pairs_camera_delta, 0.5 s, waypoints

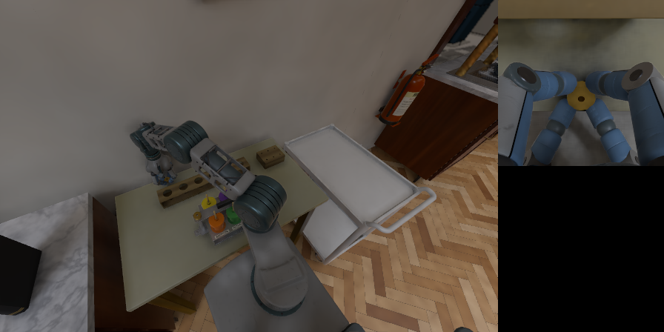R -395 62 918, 0 65 76, -96 -21 19, 21, tips 0 -19 157, 20 0 157, 0 21 158, -20 0 157. Base. Camera 754, 0 -65 -76

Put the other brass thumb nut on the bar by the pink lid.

position x=+78 y=-30 z=-68 rotation rx=+0.2 ry=-13.6 rz=-15.6 grip=-15 thumb thumb_x=+0 thumb_y=+9 thumb_z=-4 index index_x=-13 index_y=+0 index_z=-6 middle middle_x=+0 middle_y=-13 middle_z=-6 ring ring_x=+11 ring_y=+0 ring_z=-6 | base forward=+0 left=+0 turn_left=+0.0
